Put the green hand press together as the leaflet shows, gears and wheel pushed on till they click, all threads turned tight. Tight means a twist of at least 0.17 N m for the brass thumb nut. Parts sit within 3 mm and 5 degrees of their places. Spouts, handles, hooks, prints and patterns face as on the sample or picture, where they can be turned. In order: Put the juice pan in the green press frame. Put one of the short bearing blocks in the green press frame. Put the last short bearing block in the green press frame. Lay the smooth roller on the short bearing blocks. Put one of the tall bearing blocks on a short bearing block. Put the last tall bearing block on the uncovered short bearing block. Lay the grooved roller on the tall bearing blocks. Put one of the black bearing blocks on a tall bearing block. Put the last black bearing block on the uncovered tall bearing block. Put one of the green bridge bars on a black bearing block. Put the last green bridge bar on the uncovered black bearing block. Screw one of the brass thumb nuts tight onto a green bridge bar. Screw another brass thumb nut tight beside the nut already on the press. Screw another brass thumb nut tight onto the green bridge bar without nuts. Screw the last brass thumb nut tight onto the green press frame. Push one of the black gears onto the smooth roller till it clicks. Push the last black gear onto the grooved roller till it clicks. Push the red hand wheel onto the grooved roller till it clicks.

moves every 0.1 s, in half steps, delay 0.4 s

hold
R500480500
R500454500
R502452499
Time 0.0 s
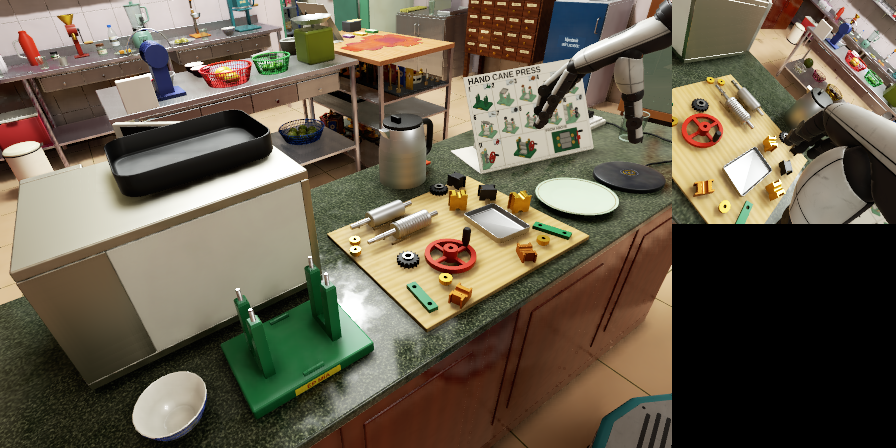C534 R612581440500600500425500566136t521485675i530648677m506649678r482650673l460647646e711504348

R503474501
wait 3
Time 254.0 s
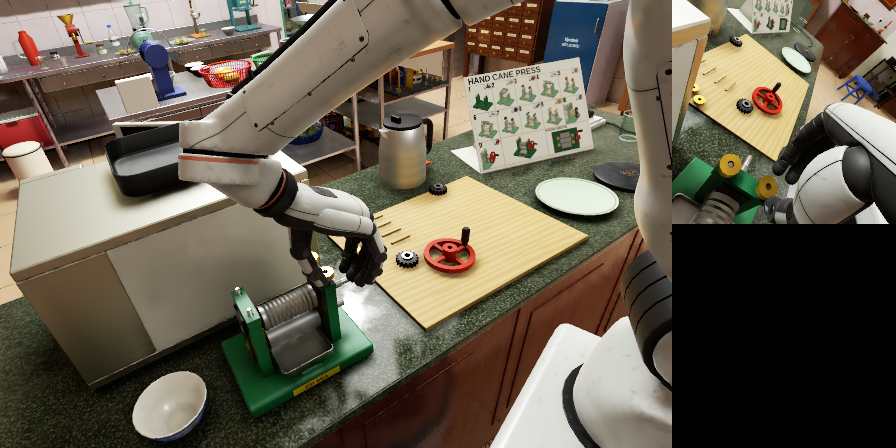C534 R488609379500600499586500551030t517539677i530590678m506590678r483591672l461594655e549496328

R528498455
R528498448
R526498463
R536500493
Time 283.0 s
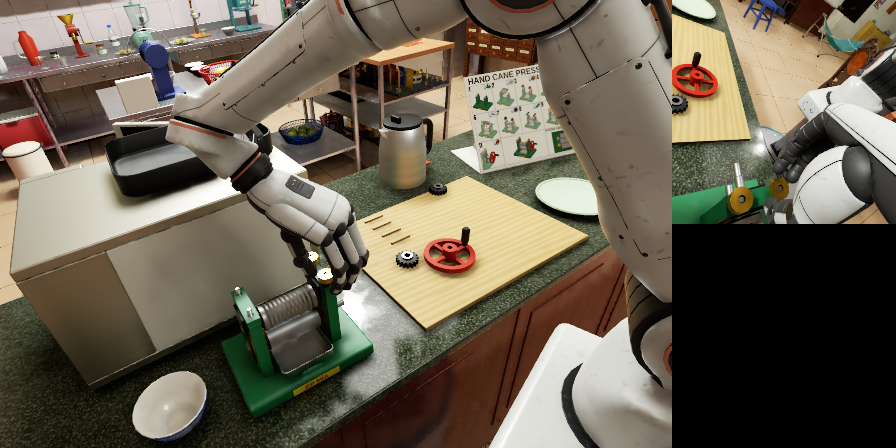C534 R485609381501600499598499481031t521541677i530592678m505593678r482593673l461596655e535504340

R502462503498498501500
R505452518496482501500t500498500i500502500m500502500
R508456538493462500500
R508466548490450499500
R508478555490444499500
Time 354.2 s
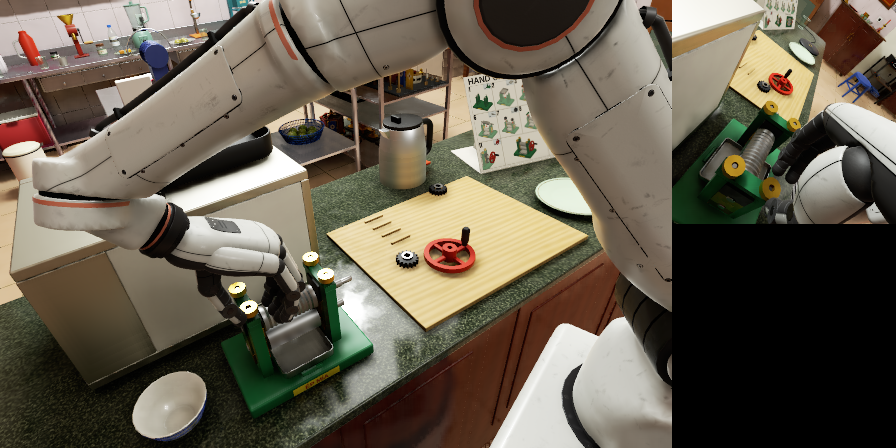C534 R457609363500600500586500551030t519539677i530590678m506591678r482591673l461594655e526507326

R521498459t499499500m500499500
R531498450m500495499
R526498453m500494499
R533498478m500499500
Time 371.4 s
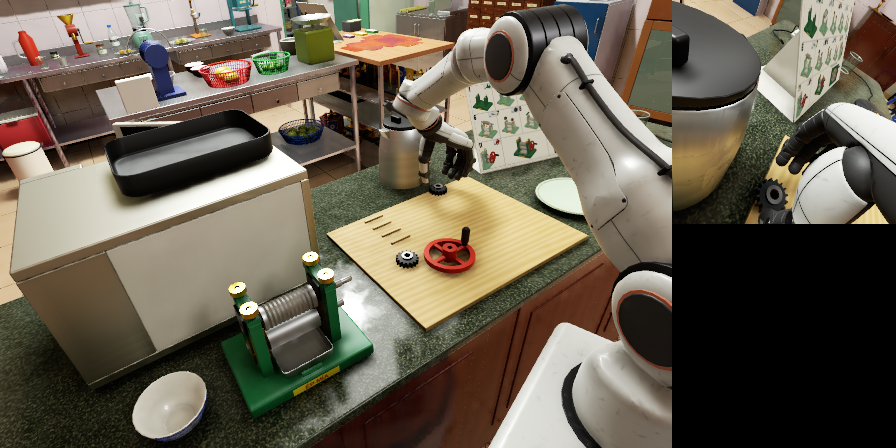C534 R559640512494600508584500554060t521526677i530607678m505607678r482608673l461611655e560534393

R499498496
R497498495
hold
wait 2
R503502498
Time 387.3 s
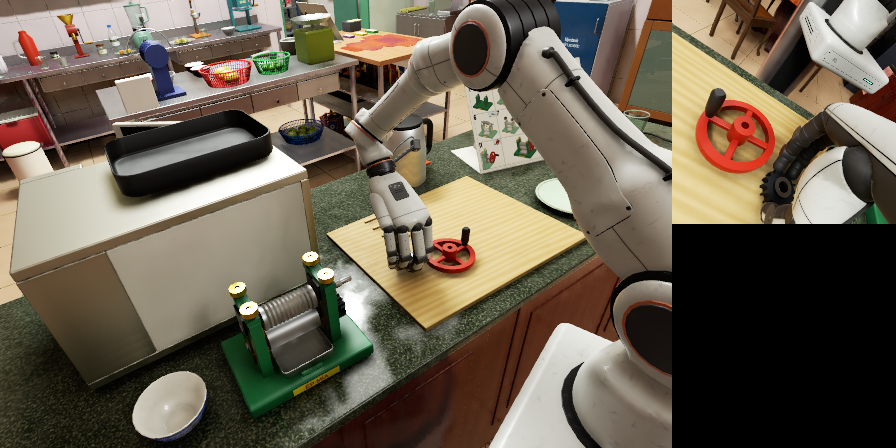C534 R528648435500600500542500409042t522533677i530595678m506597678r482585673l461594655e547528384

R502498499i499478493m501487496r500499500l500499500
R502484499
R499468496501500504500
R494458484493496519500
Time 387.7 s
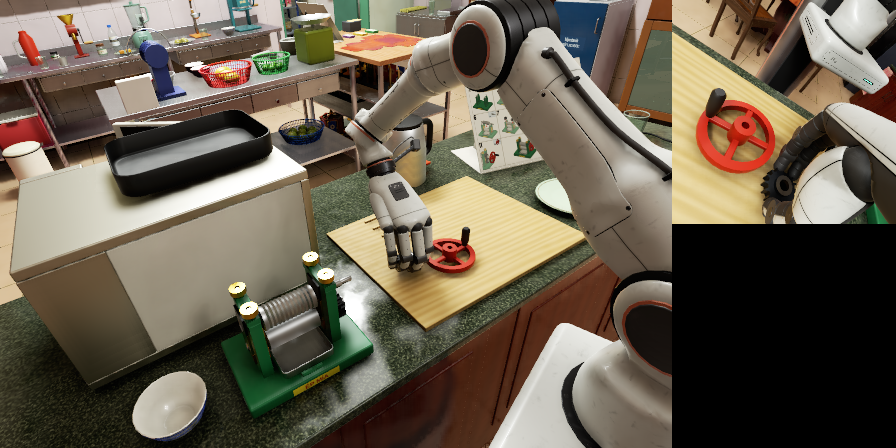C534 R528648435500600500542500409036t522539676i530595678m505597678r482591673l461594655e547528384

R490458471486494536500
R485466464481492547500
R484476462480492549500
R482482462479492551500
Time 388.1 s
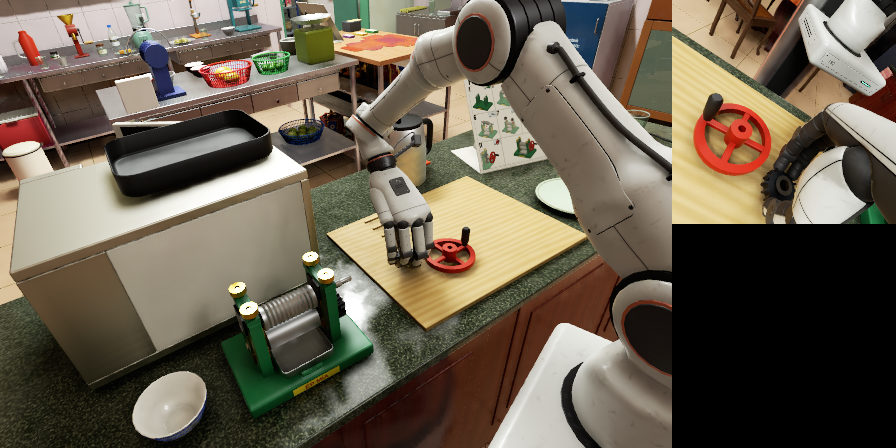C534 R527644434497600500542501409036t522539676i530595678m505596678r482590673l461593655e548526383

R482484462479492548500
R483486461479492548500
R483488461479492548500
R482490462480492549500
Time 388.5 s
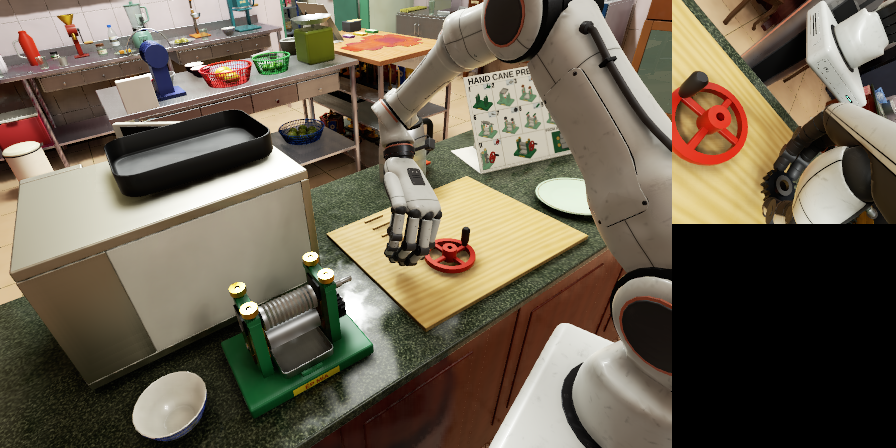C534 R522638426464592486547504412036t522539676i530595678m506597678r482590673l461593655e555520381

R480492460480492549500t502535488
R478492460480490549500
R478494460480490549500
R475494459480492549500
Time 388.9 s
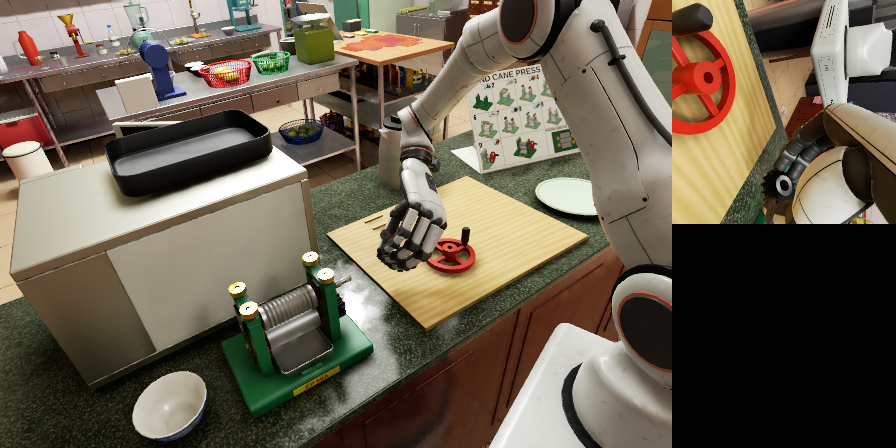C534 R516634417435570470550509414036t522539676i530595678m506597678r482590673l461593655e560520383

R474494457479492548500
R473494460481492544500
R473494463485494539500
R478496471491496526500
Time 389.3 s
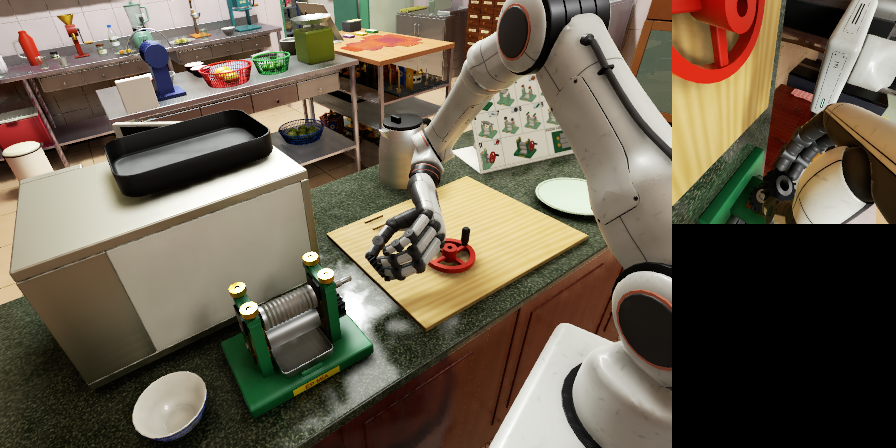C534 R510631408418537457551515415036t522539676i530595678m506597678r482590673l461593655e562526388

R484496480496498515500
R491496489
hold
hold
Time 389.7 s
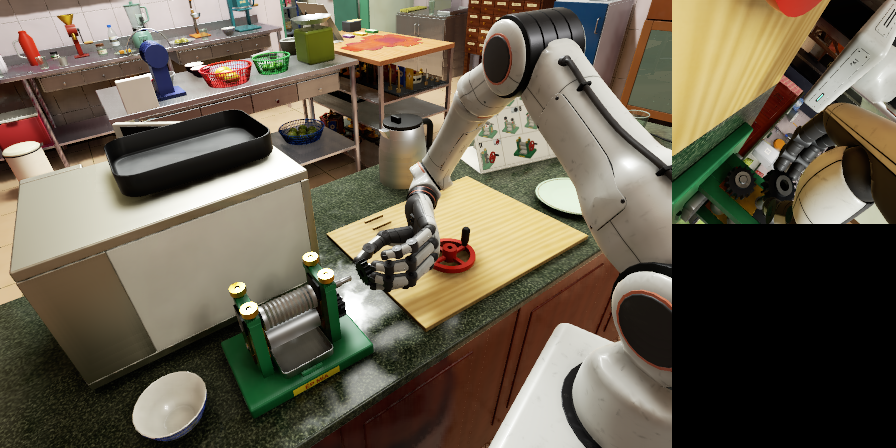C534 R504628399413504450550519415036t522539676i530595678m506597678r482590673l461593655e560534393

hold
hold
R501498497
R498498497498498501500
R492498496
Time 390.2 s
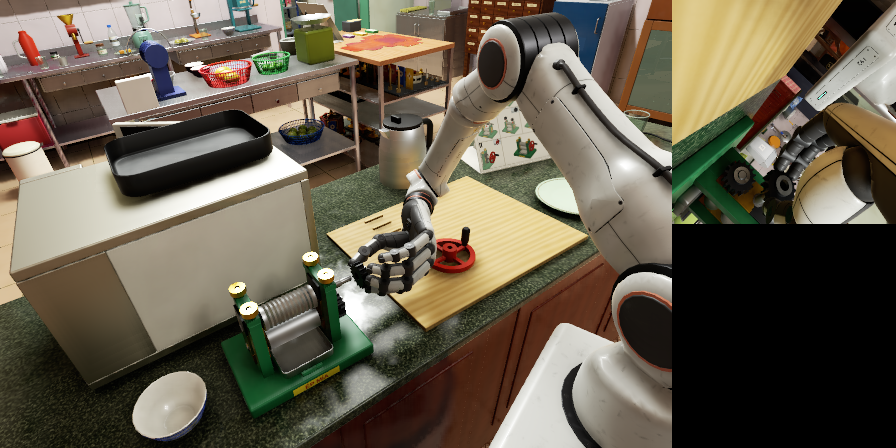C534 R502628398414500450549521416036t522539676i530595678m506597678r482590673l461593655e558536394

R489500495
R488498493498498501500
R491498494
R491498494t501535488m501486495
R491496494
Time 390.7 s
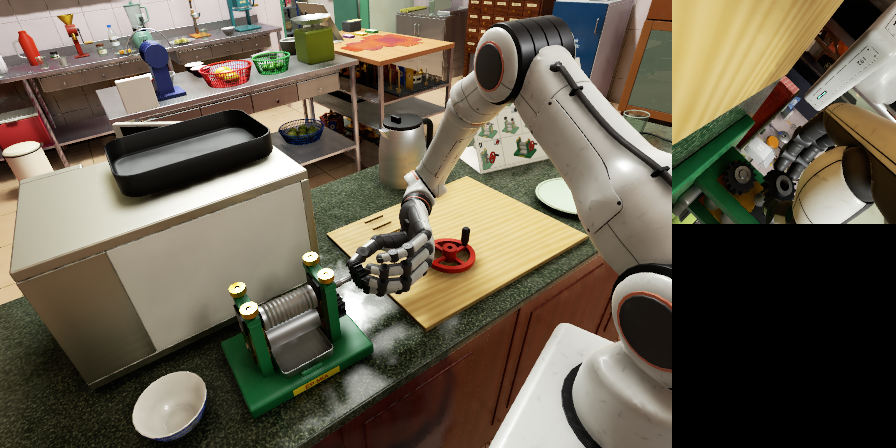C534 R501628397414500449550520416036t522539676i530595678m506597678r482590673l461593655e558537394

R492496491
R492498491
R490498492
R491498494
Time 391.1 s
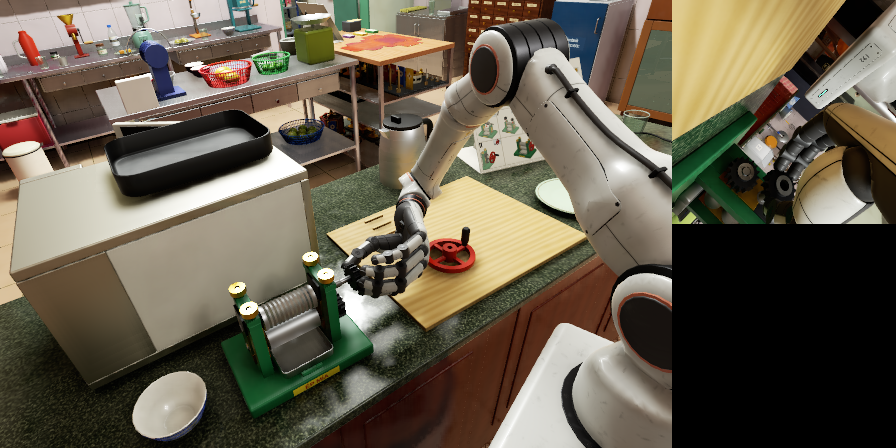C534 R498628396415499448551520416036t521539676i530595678m506597678r482590673l461593655e556537394

R493498493
R492498491
R490498492
R491498494
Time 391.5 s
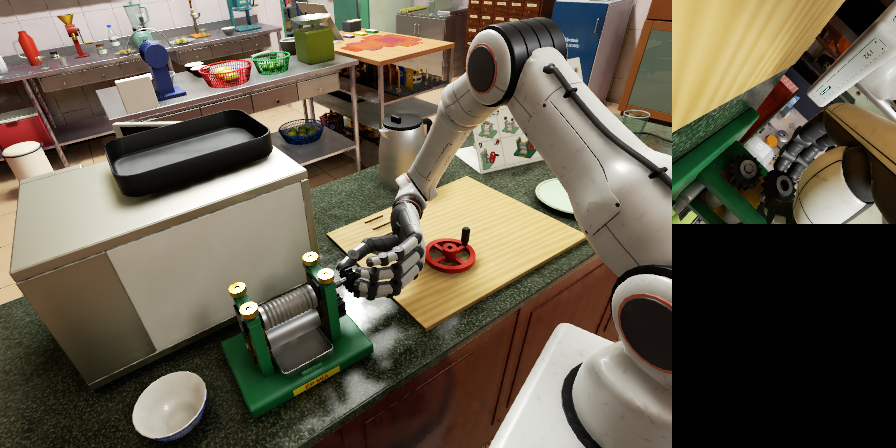C534 R496628395415499448551520416036t521539676i530595678m506597678r482590673l461593655e555537393

R493498493
R493498493
R490498492
R490498492
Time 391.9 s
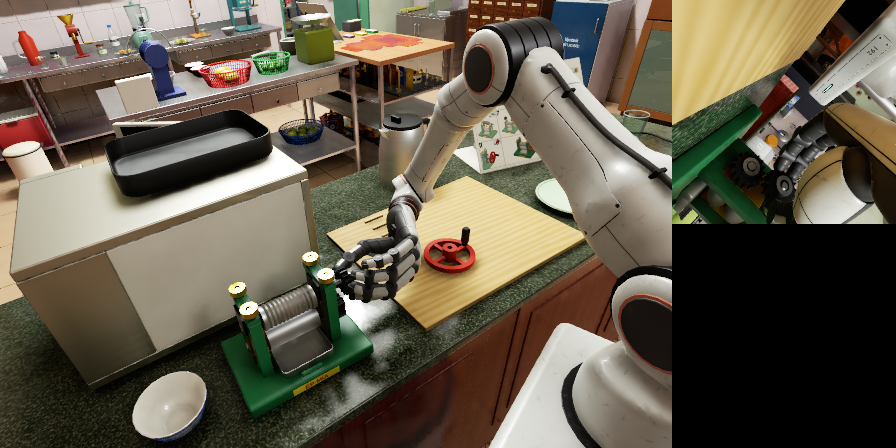C534 R494628394415499448551520416036t521539676i530595678m506597678r482590673l461593655e554537393

R490498492
R493498493t503534489
R493498493
R493496493
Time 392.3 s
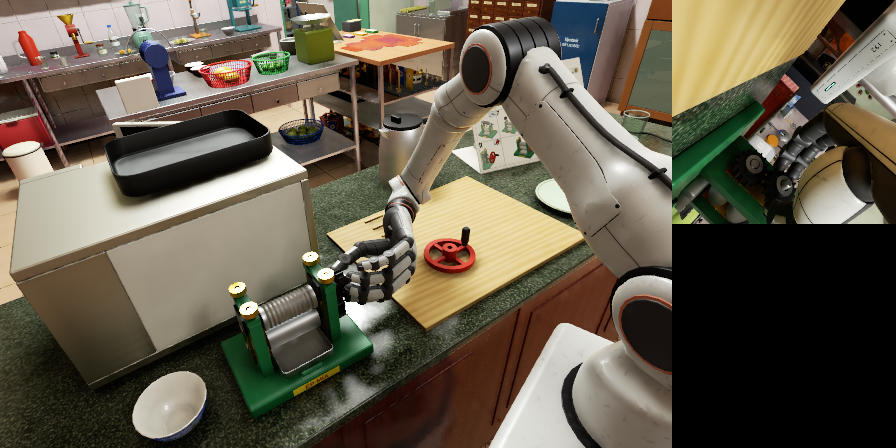C534 R492628393415499448551520416036t521539676i530595678m506597678r482590673l461593655e552536392

R491498494
R490498492
R489498491
R489498491
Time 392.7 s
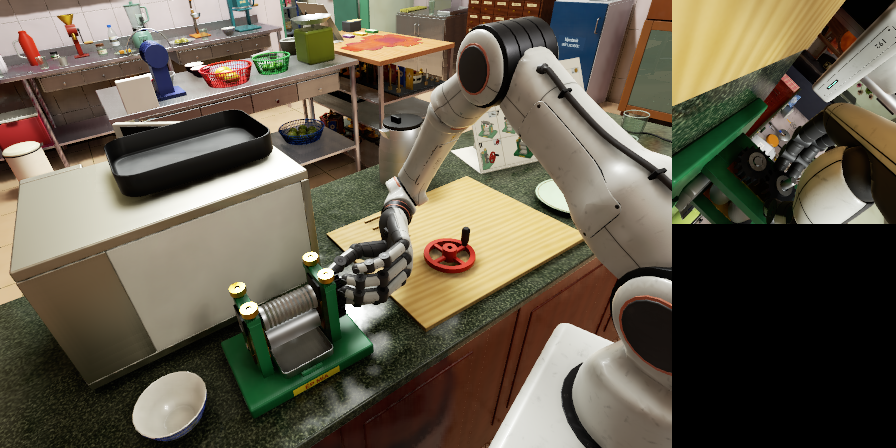C534 R490628391415499448551520416036t521539676i530595678m506597678r482590673l461593655e551536392

R486498490
hold
Rt504537487i499480494m500488496
hold
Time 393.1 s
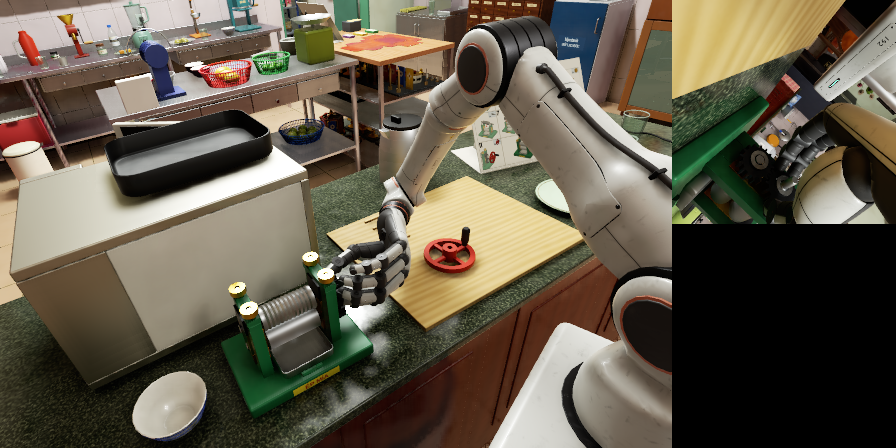C534 R489628391415499448551520416036t521539676i530595678m506596678r482590673l461593655e551536391

hold
R493498493
R499498496
R503498498
R506498498
R507498500
R508498502
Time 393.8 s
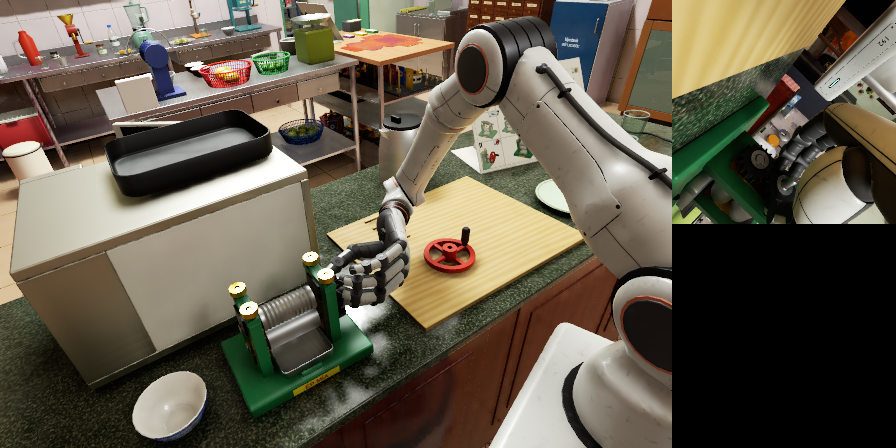C534 R489628391415499448551520416036t521539676i530595678m505597678r482590673l461593655e550536391

hold
hold
hold
R502498499t502527492i499484496m501491497
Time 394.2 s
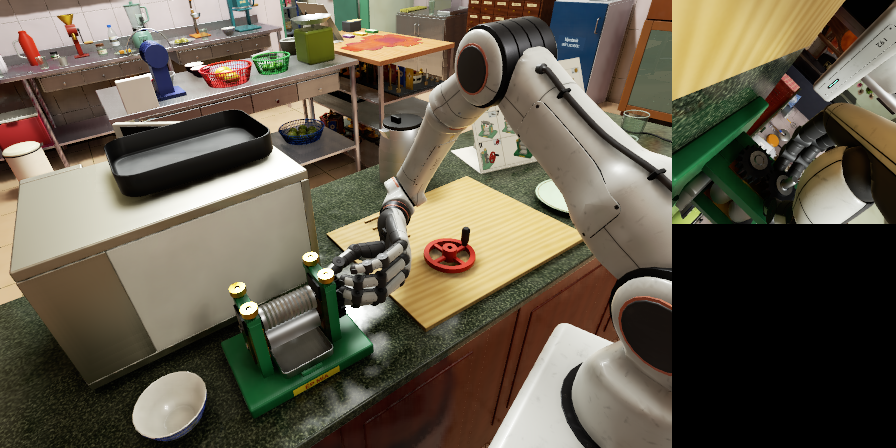C534 R489628391415499448551520416036t522539676i530596678m505597678r482590673l461593655e551536391

Rt501509498i500494499m500497499
Rt500499500i500501500m500501500r500501500l500501500
Rt500499500i500501500m500501500r500502500l500502500
R504498499t500499500i500501500m500502500r500503500l500503500
Rt500498500i500502500m500502500r500503500l500503500
Rt500494500i500505500m500505500r500507500l500507500
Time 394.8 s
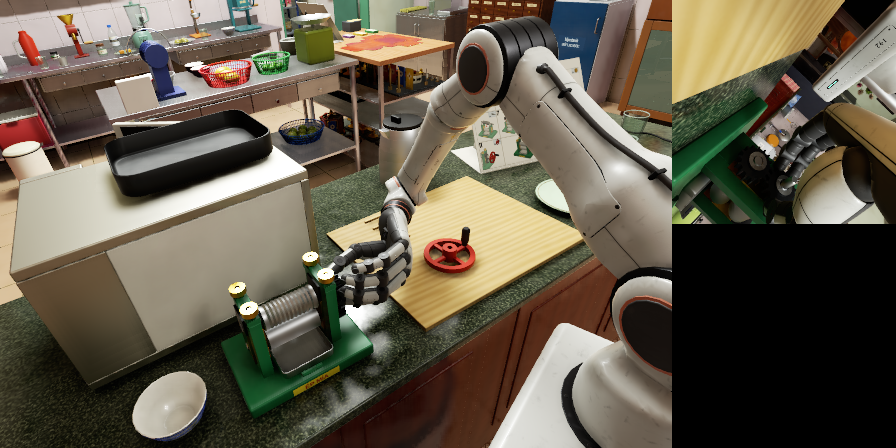C534 R490628391415499448551520416038t522538676i530596678m505598678r482590673l461593655e551536391

R502500499t500492500i500507500r500512500l500512500
Rt500495501i500503500m501503500
Rl500505500
R503498501t500504501i499497500m501496500r500496499l500497500
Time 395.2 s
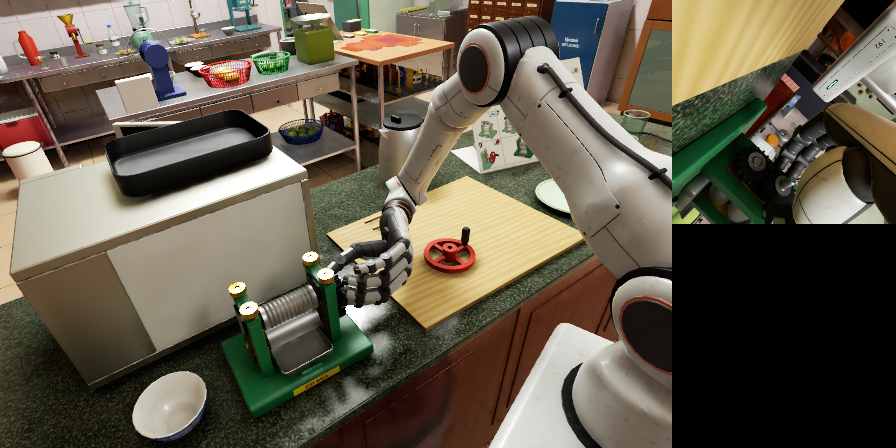C534 R490628392415499448551520416043t522535676i530599678m505600678r482593673l461597655e551536392

R514498507t500503500i499499500m500499500l500495500
R533498517501502497500t501512498i500494499m500496499l500495500
R557496531501508487500t500503500i500497500m500497500r500499500l500499500
R571494541502512474500t500507498i500496499m500497499r500499500l500499500
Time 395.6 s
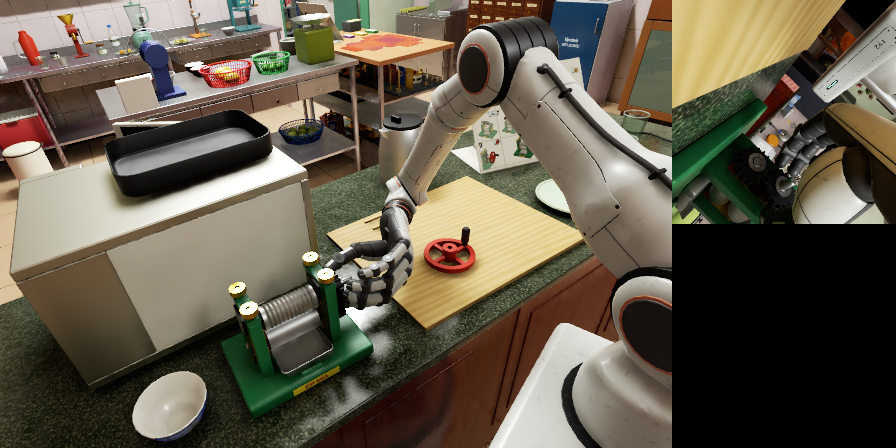C534 R491628392415499448551520416052t521530677i530603678m506603678r482603673l461607655e551536392

R575492544502518460500t501516496i500491498m500494498
R566492537504520452500t499497500i500500501m500499500
R558492536504522449500i500503501
R555492535504522449500
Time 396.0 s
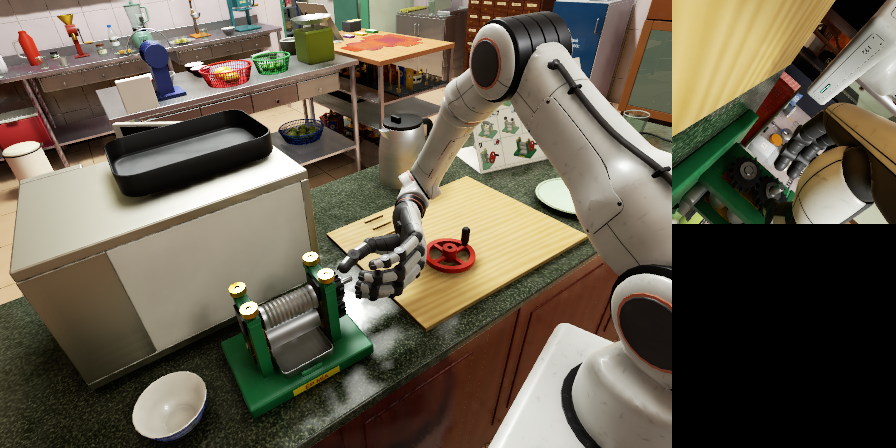C534 R499628397413505452549517414041t522537676i530599678m506599678r482600672l461602655e556535393

R555494535503522450500t500496501
R552494535503522450500
R549494534503520450500
R549494534504522452500
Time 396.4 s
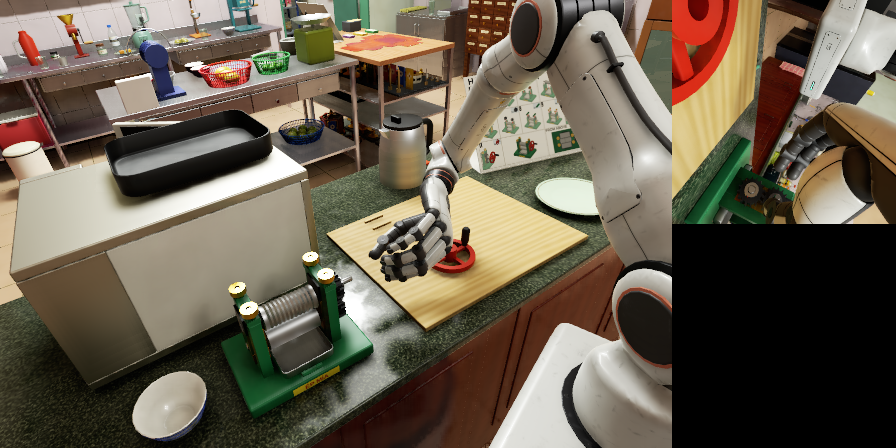C534 R515628408415541468536502407041t521536676i530598678m506598678r482599672l461602655e568523387

R548494535505522451500
R548494535504522449500
R548496535503524447500
R548498535504524449500
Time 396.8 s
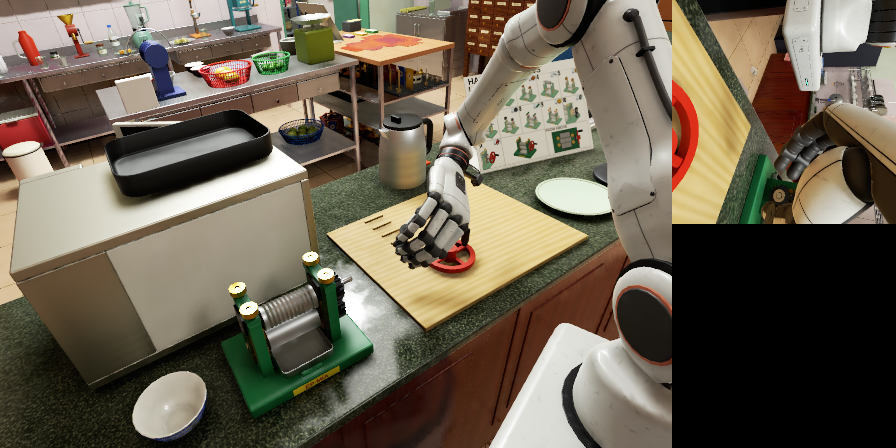C534 R526629416429568481521494402042t521534676i530598678m506598678r482599672l461602655e570518383

R546502536505522451500
R545502538504522452500
R541506533503520455500
R535508527503518462500
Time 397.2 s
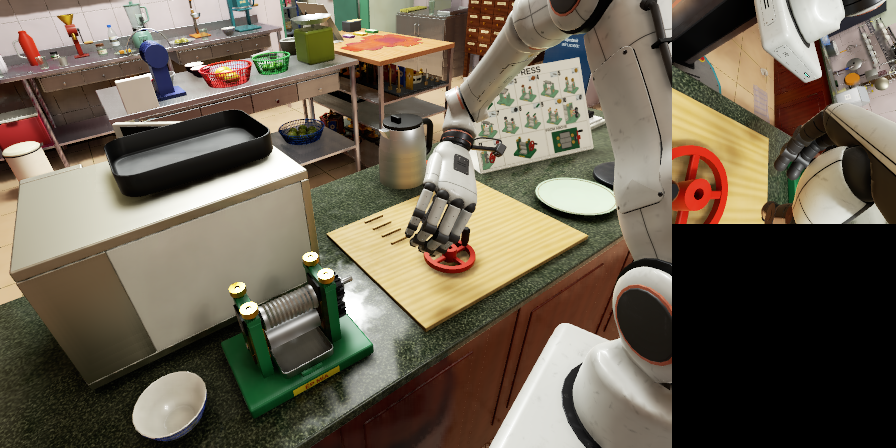C534 R538630424457590493501492400042t521534677i530598678m506598678r482599672l461602655e571513378

R524512518504512473500
R513512508503506486500
R506508501501502494500
hold
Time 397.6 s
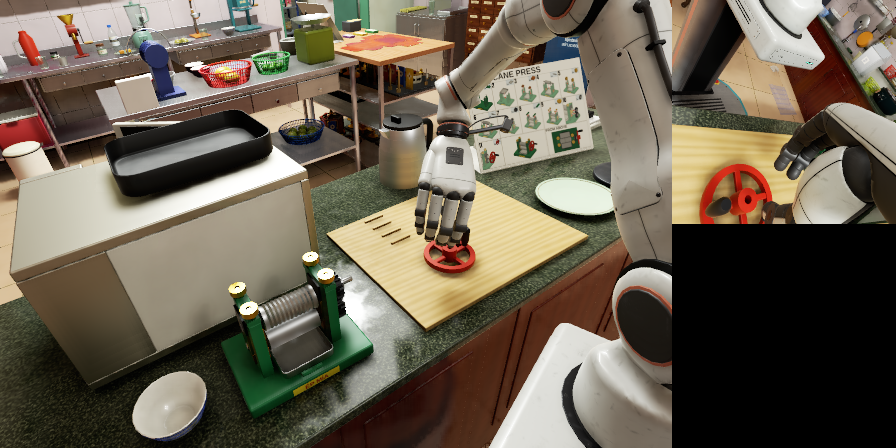C534 R549631432490599499483498401042t521534677i530598678m506598678r482599672l461602655e570514379

hold
hold
R499512498502500499500
R499524498
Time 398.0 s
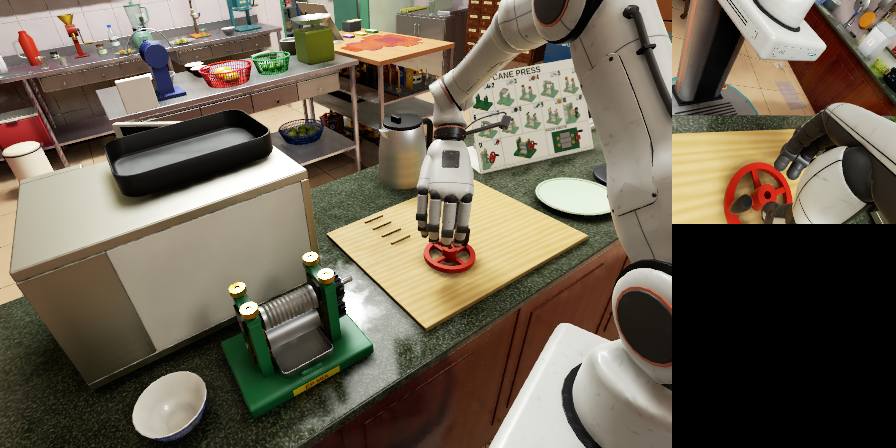C534 R552634435500600500479500402042t521534677i530598678m506598678r482599672l461602655e569516381

R499534498499502498500
R499538498
R501536497
R501524497
R501512497
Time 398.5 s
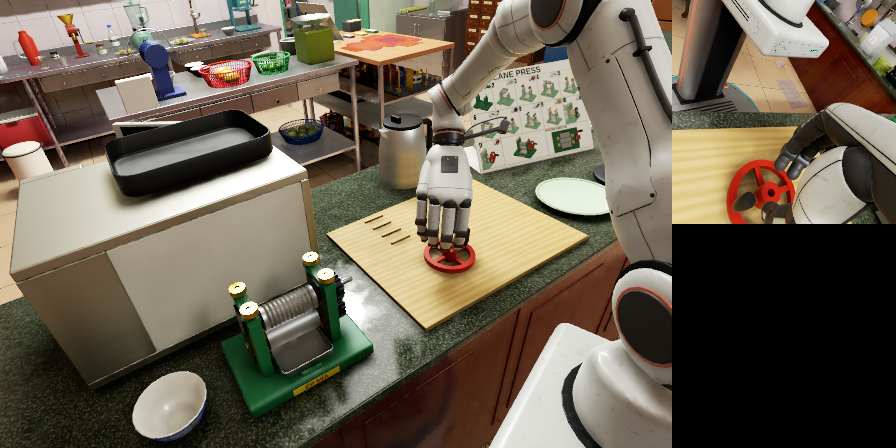C534 R552637435500600501479501402042t521534677i530598678m506598678r482599672l461602655e568517382

hold
hold
hold
Rt500505500i500496500m500495500r500496500l500495500
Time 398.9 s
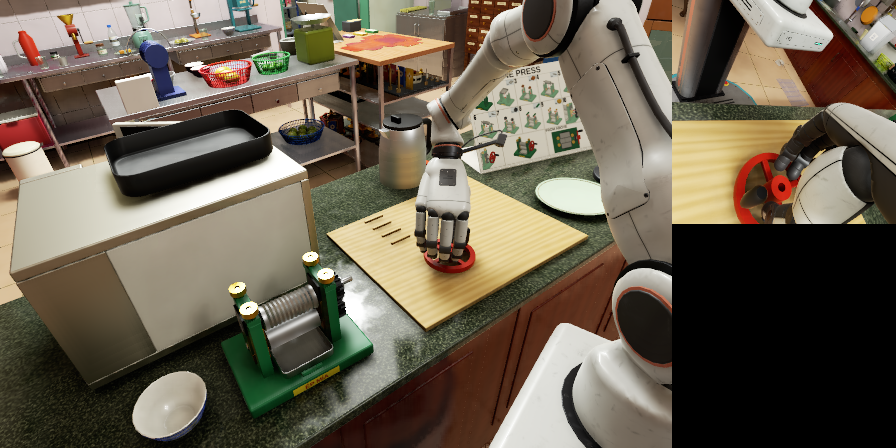C534 R552644435501600500478500402042t521534677i530598678m506598678r482599672l461602655e568520385

hold
Rt500505500i500496500m500495500r500496500l500495500
Rt500504500i500496500m500495500r500496500l500494500
Rt500504500i500496500m500495500r500496500l500494500
Rt500504500i500496500m500495500r500496500l500494500
Rt500504500i500496500m500495500r500496500l500494500
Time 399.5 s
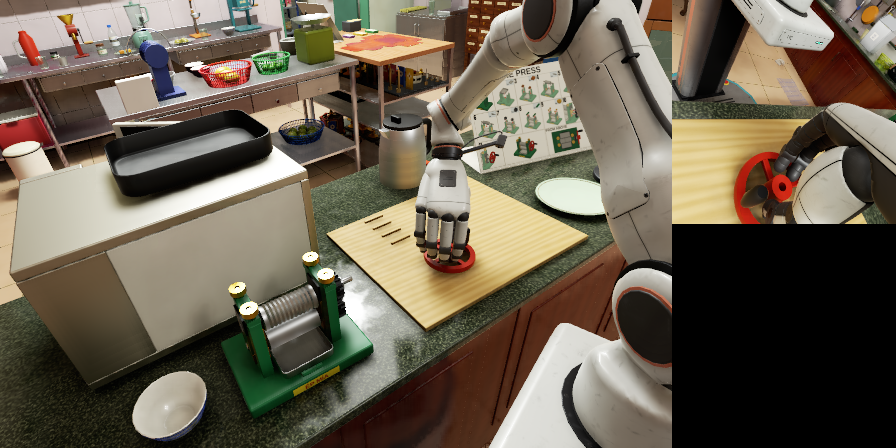C534 R552645435501600500478501402035t521538677i530595678m506594678r482596672l461598655e568521385

Rt500499500i500496500m500500499r500496500l500494500
Ri500495500m500501499r500496500l500494500
Rt500509498i500497499m500497499r500494500l500499500
Rt502524493i500492497m500492498
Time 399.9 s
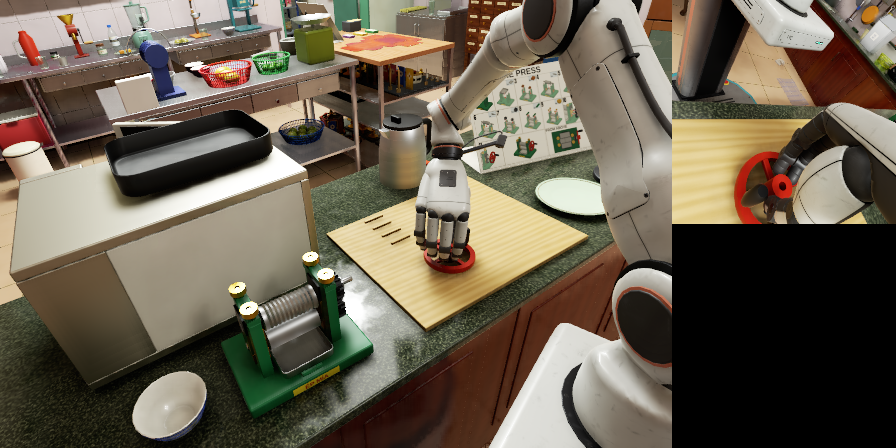C534 R552644435501600500478501402026t521542677i530590678m506589678r482591672l461591655e568521385

Rt502527492i499491496
Rt503526492i499488496m500491497
Rt502526491i499486495
Rm501490496
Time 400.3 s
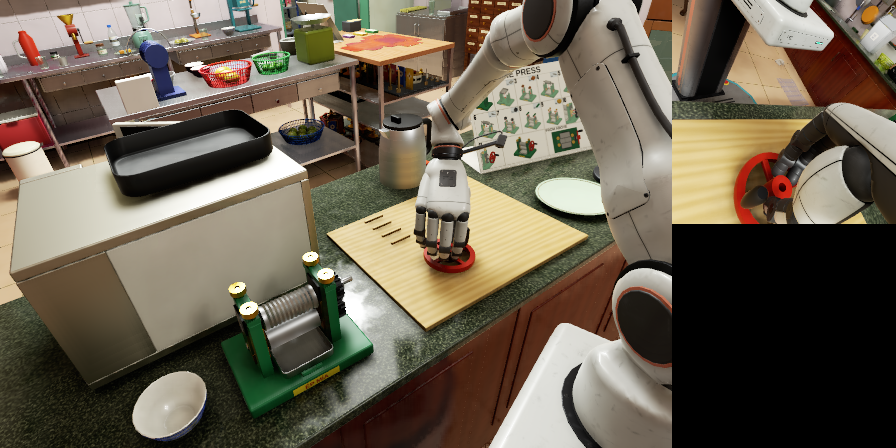C534 R552644435501600500478501402024t521542677i530587678m506588678r482585672l461584655e568521385

hold
hold
R502480499
R499464496502496503500
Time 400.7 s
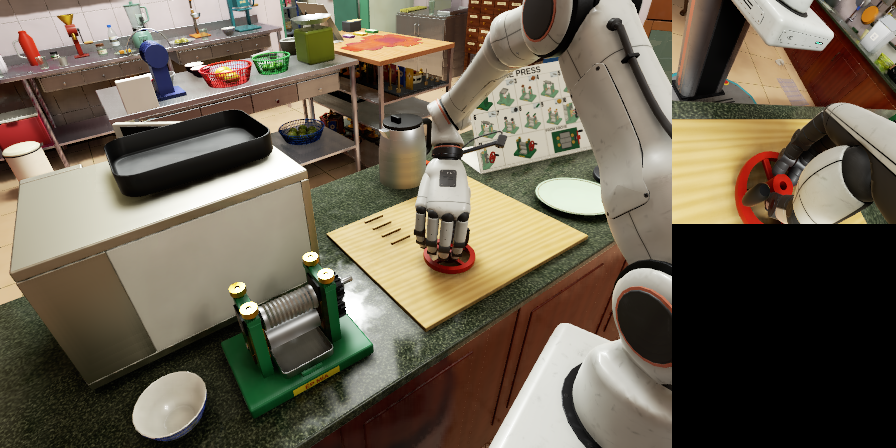C534 R552644435501600500478500402021t522546676i530588678m505588678r482582672l461586655e568521385

R490460485505486518500t502527491i499485495m501489496
R478466471508476533500t502525492i499486496
R470472467511470541500t502529490i499484495m501488495
R469480465510468544500t503532488i499482494m500487495
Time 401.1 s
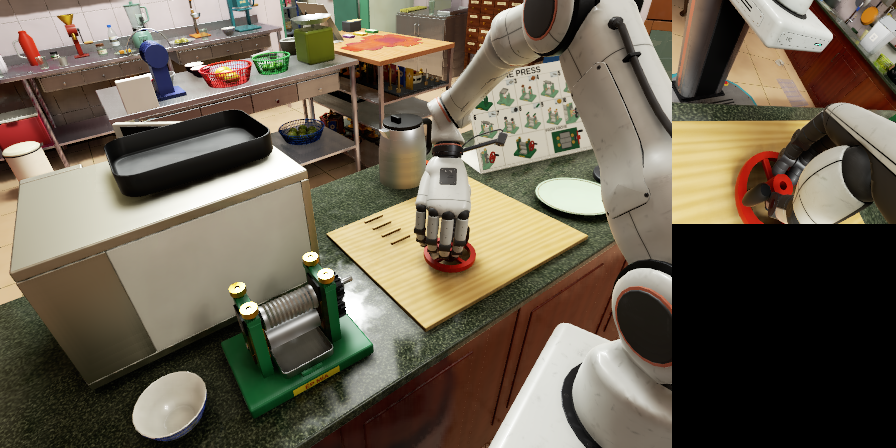C534 R552642435500600501478501402021t522546676i530588678m505588678r482582672l461586655e568520385

R469486465510468544500t503536486i499480493m500486494
R469490468510468544500
R468490466510468544500
R469492468510468544500
